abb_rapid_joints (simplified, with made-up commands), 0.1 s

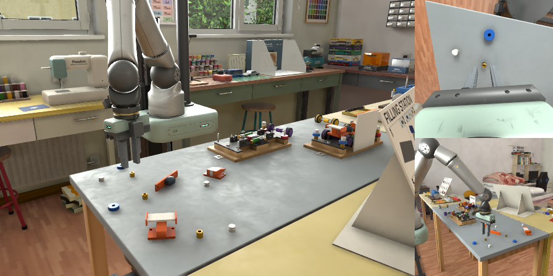R joints 59 33 24 108 -19 42 -40, 415 -317 47, 0 0 -100, -26 97 0, 28. Torso joints 465. Camera 1189 -623 373, -77 56 -31, 58 81 0
MoveAbsJ [58.9,33.4,23.5,108.4,-18.7,42.1,-39.9], v10, fine, tool0;
g_MoveTo 28.0;
Set_torso [464.9];

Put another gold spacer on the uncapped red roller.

MoveAbsJ [58.3,34.5,22.9,108.5,-19.3,40.9,-39.3], v50, fine, tool0;
